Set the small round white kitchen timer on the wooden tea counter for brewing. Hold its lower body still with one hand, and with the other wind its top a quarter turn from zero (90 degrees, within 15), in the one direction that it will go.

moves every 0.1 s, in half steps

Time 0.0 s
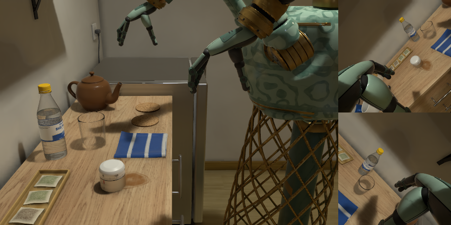C523 R475541476500600500400500501081t513490603i518589604m503590605e537496518 L522548389500600500600500498081t513510603i518411604m503411605e538494437

R503500503 L503500503
L497506503504498502500
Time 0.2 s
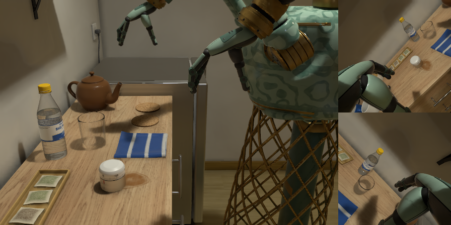C523 R475541476500600500400500501081t513490603i518589604m503590605e537496518 L521548389500600501600500499081t513510603i518411604m503411605e538494437

L488516502509494505500
L481526503515488508500
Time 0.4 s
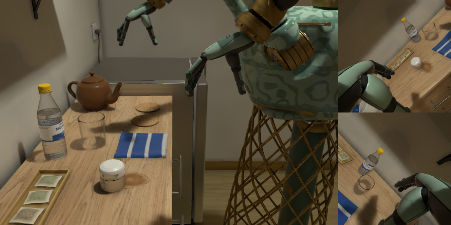C523 R475541476500600500400500501081t513490603i518589604m503590605e537496518 L519550389498600505600502502081t513510603i518411604m503411605e537494436

L474534503523484512500
L471540503524482514500
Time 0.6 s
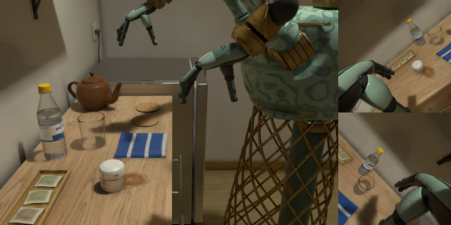C523 R475541476500600500400500501081t513490603i518589604m503590605e537496518 L517553389494599512600506507081t513510603i518411604m503411605e536495433

L469542503526480515500
L468542506527480514500
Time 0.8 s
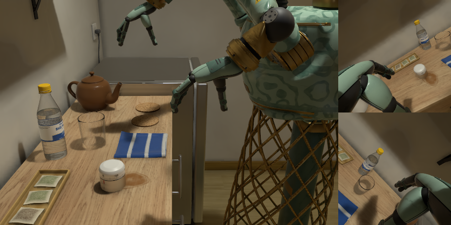C523 R475541476500600500400500501081t513490603i518589604m503590605e537496518 L512559390485596524598511517081t513510603i518411604m503411605e534497429

L468544506527480514500
L470544504526482515500
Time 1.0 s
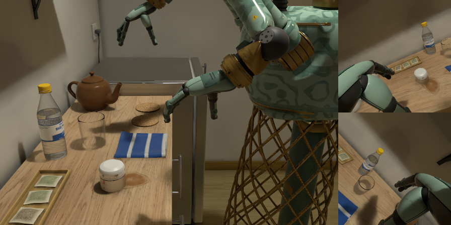C523 R475541476500600500400500501081t513490603i518589604m503590605e537496518 L508563390480593531596513524081t513510603i518411604m503411605e533499425

L470544504526480515500
L468544506527480514500
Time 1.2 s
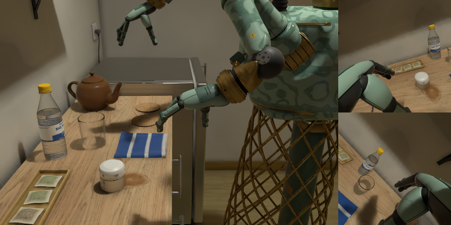C523 R475541476500600500400500501081t513490603i518589604m503590605e537496518 L503569391471587540593515535081t513510603i518411604m503411605e531501420

L468544506527482514500
L470544507526480515500
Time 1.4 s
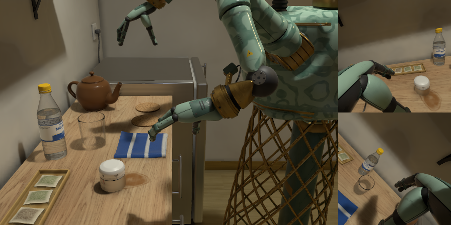C523 R475541476500600500400500501081t513490603i518589604m503590605e537496518 L499574392463580547589516543081t513510603i518411604m503410605e530504416

L470546507526480515500
L470546507527480514500
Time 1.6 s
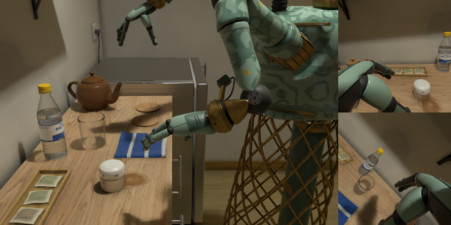C523 R475541476500600500400500501081t513490603i518589604m503590605e537496518 L495579392455573552584516551081t513510603i518411604m503410605e529508411

L470544507527480514500
L471544509527480514500
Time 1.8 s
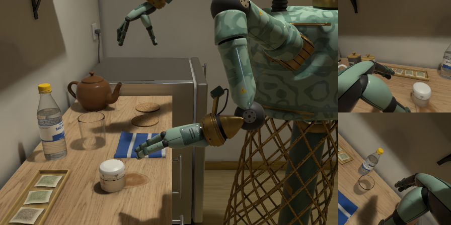C523 R475541476500600500400500501081t513490603i518589604m503590605e537496518 L492583393449566555581515557081t513510603i518411604m503410605e529513406

L472546510527480514500
L471548512527482514500
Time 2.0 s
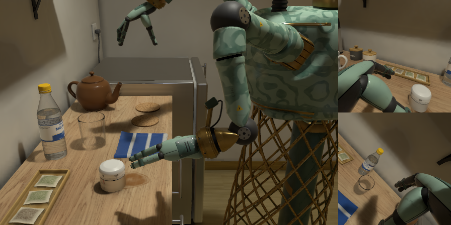C523 R475541476500600500400500501081t513490603i518589604m503590605e537496518 L487589394440555558574511566081t513510603i518411604m503411605e528519402

L469546513526482515500
L472546513524480514500e493568482
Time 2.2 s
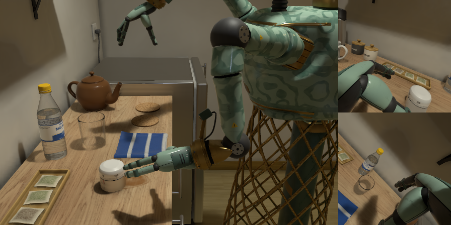C523 R475541476500600500400500501081t513490603i518589604m503590605e537496518 L483594395432545558568509572081t513510603i518411604m503410605e528526399

L473546515526480512500e492566491
L476542515525484511500e493560498
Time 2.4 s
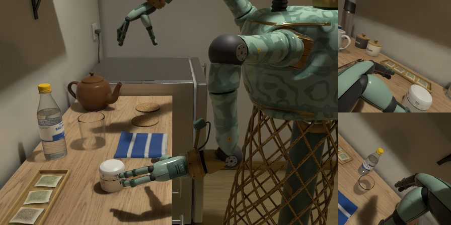C523 R475541476500600500400500501081t513490603i518589604m503590605e537495518 L480599397426536557563504578081t513510603i518411604m503411605e527533398

L479534512520486509500
L483530511514490507500
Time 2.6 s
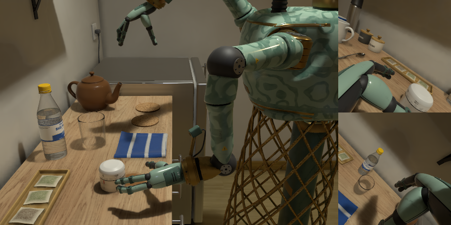C523 R475541476500600500400500502081t513490603i518589604m503590605e538496518 L477603398422529556558500581081t513510603i518411604m503411605e527539398

L486528512
L491518511
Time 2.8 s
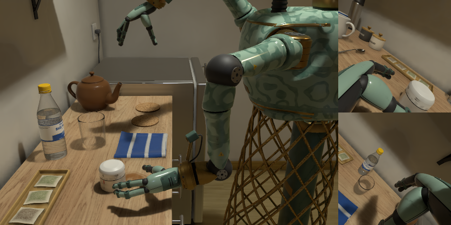C523 R475541476500600500400500501081t513490603i518589604m503590605e538496518 L475606399422528556558500582081t513510603i518411604m503411605e526543399

L498506507500500500500
hold
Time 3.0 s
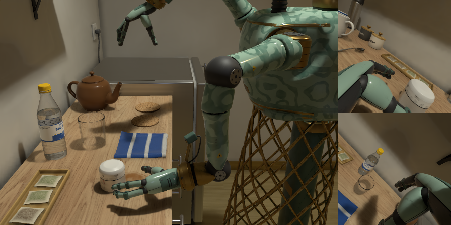C523 R475541476500600500400500501081t513490603i518589604m503590605e538496518 L475606399421527556558500582081t513510603i518411604m503411605e526544399

hold
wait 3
L504498505
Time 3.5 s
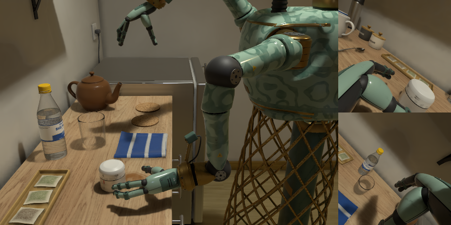C523 R475541476500600500400500501081t513490603i518589604m503590605e538496518 L475606399422528556558500582081t513510603i518411604m503411605e526544399

hold
hold
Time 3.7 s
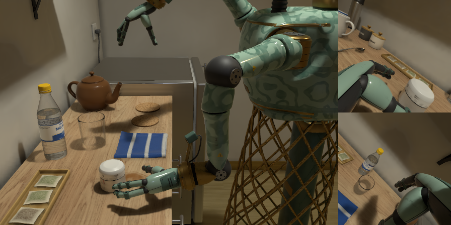C523 R475541476500600500400500501081t513490603i518589604m503590605e538496518 L475606399422528556558500582081t513510603i518411604m503411605e526544399

L500500503t500499500i500501500m500501500
L483510514t500495501i500505501m500505500
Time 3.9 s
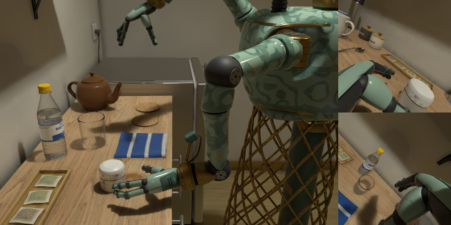C523 R475541476500600500400500501081t513490603i518589604m503590605e538496518 L475606399422528556558500582081t513510603i518411604m503411605e526544399

L465520527t500496501i500506501
L456520534t500492501i500507501m500505500
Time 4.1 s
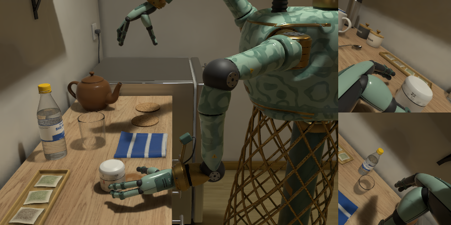C523 R475541476500600500400500501081t513490603i518589604m503590605e538496518 L471609402422527556558500582080t513507604i518415605m503414605e525546402

L457518533i500506500m500505500
L469512526t500494500i500505500m500505500
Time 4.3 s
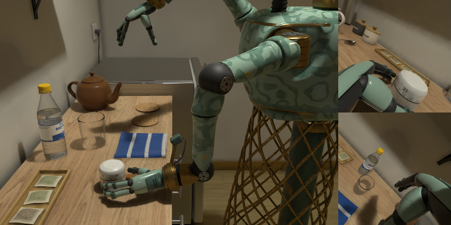C523 R475541476500600500400500502081t513490603i518589604m503590605e538496518 L466611406422527556558500582072t513503605i518419606m504417605e523549405

L483506517t500496500i500504500m500505500
Lt500496500i500505500m500505500
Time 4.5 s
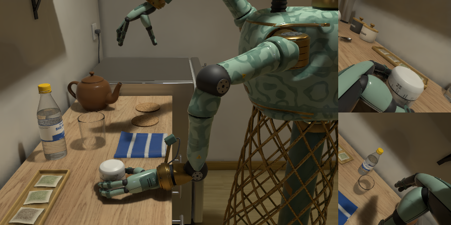C523 R475541476500600500400500501081t513490603i518589604m503590605e538496518 L463612408422527556558500582066t513500605i518422605m504420605e522550406

Lt500495500m500505500
L503498503i500504500m500505500
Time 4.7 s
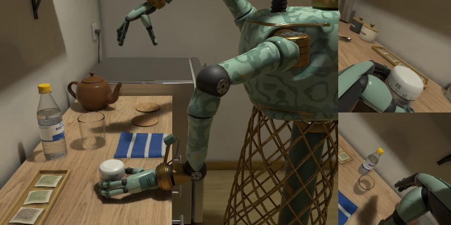C523 R475541476500600500400500501081t513490603i518589604m503590605e538496518 L463612408422527556558500582061t513498605i518425605m504423605e522550406

Lt500496500i500499500m500505500
Lt500501500m500505500
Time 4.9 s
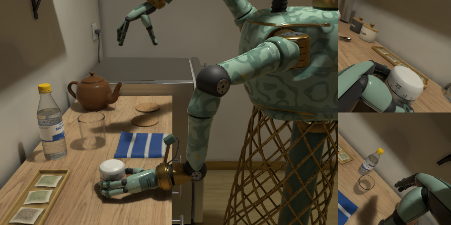C523 R475541476500600500400500501081t513490603i518589604m503590605e538496518 L463612408422528556558500582059t513497605i518424605m504425605e522550406

Lt500489500i500508500m500503500
R505502503 L503496503t501475498i500517499m500507499
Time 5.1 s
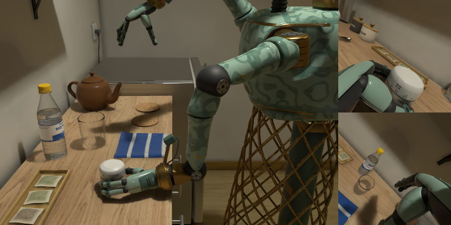C523 R475541476500600500400500501081t513490603i518589604m503590605e538496518 L463612408422528556558500582058t513496605i518426605m504425605e522550406

R507514505497494503500 L504480505t502464494i499523498m500510499
R508526509495486507500 L507462512498500501500m500511499
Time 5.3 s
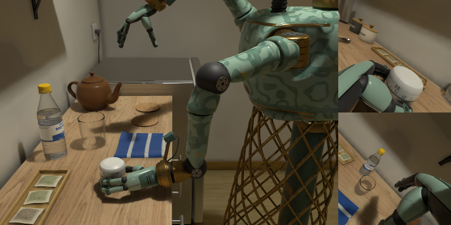C523 R475544476499600499400499498081t513490603i518589604m503590605e538496519 L463609408422528556558500582056t512494605i517427605m503426605e522548406

R510538512494480508500 L514448535494504502500t503466493i499522497m500512498
R513548513492476509500 L523446559491508505500m500513498
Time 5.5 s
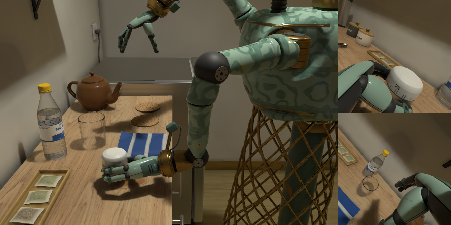C523 R476548477496600496401495490081t513490603i518589604m503590605e538495523 L465604413422529556559502581055t512494605i517426605m503425605e521543406

R513554513492472509500 L528458581488512507500t504467493i500523497
R512558511491470511500e493502516 L531476594487514506500
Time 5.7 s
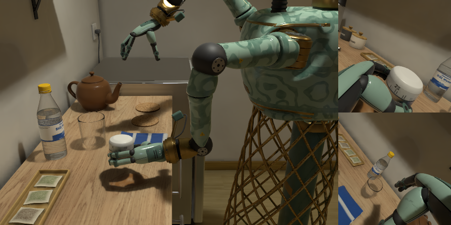C523 R477555478492599492403491479081t513490603i518589604m503590605e538495527 L468600422424530558563508578055t512494605i517427605m503426605e520539408

R511560509492472512500e494502502 L529488601487514506500
R511560507492472512500e487508497 L527494600487514506500
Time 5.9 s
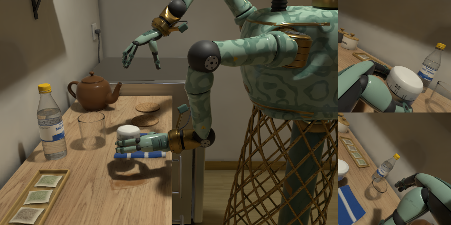C523 R478561479488599488406485469081t513490603i518589604m503590605e538494528 L471599434426532560566513574055t513494605i517427605m503426605e518539413

R511558504491472508500e468528524 L521498597488512507500
R511554504492472506500 L517498592490512506500
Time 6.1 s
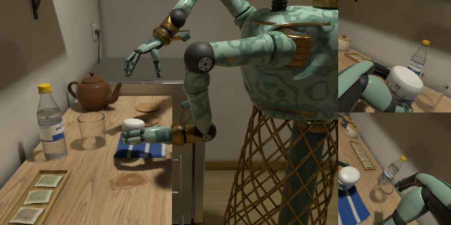C523 R479568479488598484411482459081t513490603i518589604m503590605e536497530 L473599444428532562569518571055t513494605i517427605m503426605e516540419

R505552503492474509500 L513500593488512505500
R504552502492474509500 L511500598488512505500
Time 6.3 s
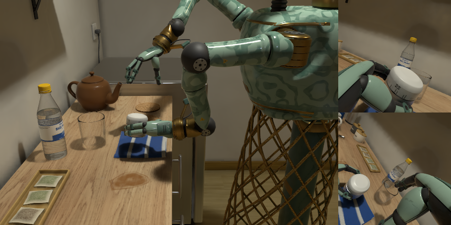C523 R479572479487597480414479453081t513490603i518589604m503590605e530504538 L474599452430534563571521568055t513494605i517427605m503426605e515541425

R503548500492476509500 L510500590490512506500
R502540496495480509500 L509500576491510505500
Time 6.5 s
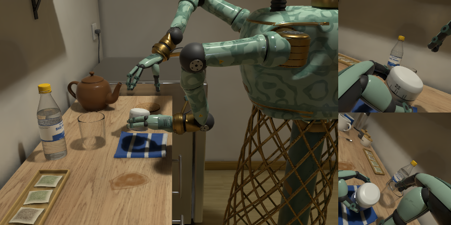C523 R479579479485596475421474445081t513490603i518589604m503590605e526512543 L475599464432536564573527563055t513494605i517427605m503426605e515543431

R501532494495486507500 L508500556493508504500
R501526494497492503500 L506500539495506504500
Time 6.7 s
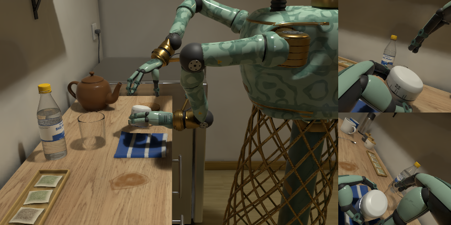C523 R478582478485595473424471441081t513490603i518589604m503590605e524518546 L475600470433537565574529560055t513494605i517427605m503426605e515544436

R501518494 L504500523498504501500
hold
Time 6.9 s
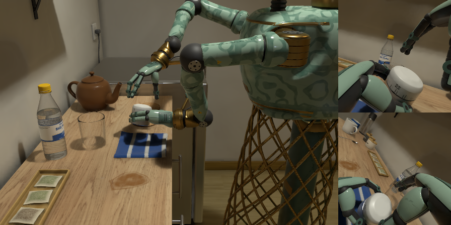C523 R478584478485595473425471441081t513490603i518589604m503590605e523520546 L476600473434537565575530559055t513494605i517427605m503426605e515545437

hold
L503498497
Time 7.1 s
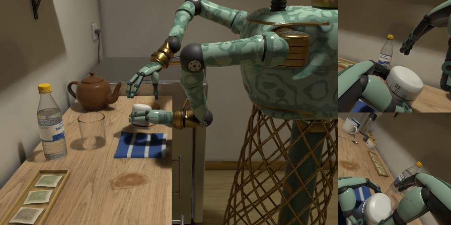C523 R478584478485595473425471441081t513490603i518589604m503590605e523520546 L476600472434537566575529559055t513494605i517427605m503426605e515544437

hold
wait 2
R506500501 L503500497
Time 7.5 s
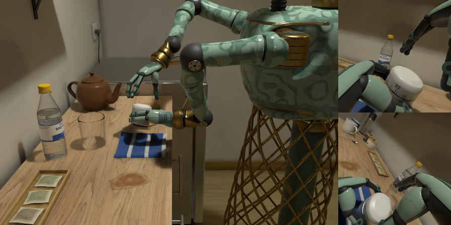C523 R478583478485595473425471441081t513490603i518589604m503590605e523520546 L476600472434537566575529559055t513494605i517427605m503426605e515544437

hold
hold
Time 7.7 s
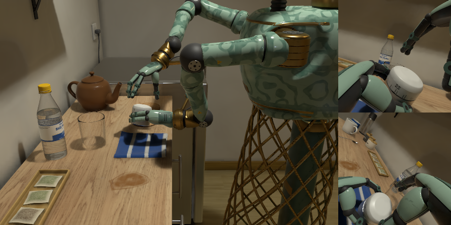C523 R478583478485595473425471441081t513490603i518589604m503590605e523520546 L476600472434537566575529559055t513494605i517427605m503426605e515544437

R503502497t500501500i500499500m500499500
R499516493500500503500t500505501i500495501m500495500
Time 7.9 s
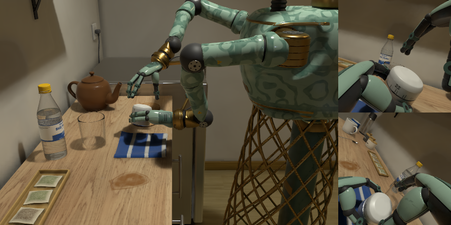C523 R479584477485595473425471441081t513490603i518589604m503590605e523520546 L476600472434537566575529559055t513494605i517427605m503426605e515544437

R495530488501500504500t500504501i500494501
R495536488t500508501i500493501m500495500
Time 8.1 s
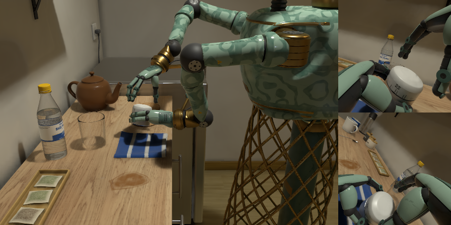C523 R478586477484595473425470441081t513492604i518586605m503587605e522524545 L476600472434537566575529559055t513494605i517427605m503426605e515544437

R497532487i500494500m500495500
R499522493t500506500i500495500m500495500
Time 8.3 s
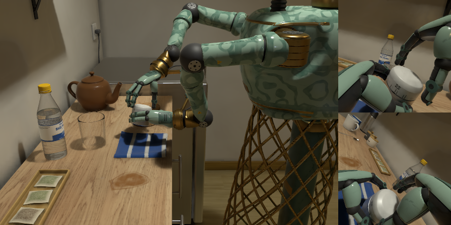C523 R477591475483595473425470441072t513497605i518581606m503584605e520527544 L476600472434537566575529559055t513494605i517427605m503426605e515544437

R502512496t500504500i500496500m500495500
Rt500504500i500495500m500495500 L503498500
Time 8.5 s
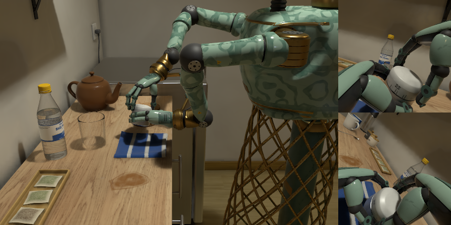C523 R477592474483595473425470441067t513500605i518578605m504580605e520529544 L476600472434537566575529559055t513494605i517427605m503426605e515544437

Rt500505500m500495500
R503500500i500496500m500495500
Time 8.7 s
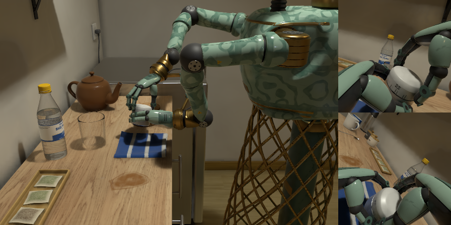C523 R477592474483595473425470441061t513502605i518575605m504577605e520529543 L476600472434537566575529559055t513494605i517427605m503426605e515544437

Rt500504500i500501500m500495500
Rt500499500i500501500m500495500
Rt500501500i500499500m500499500
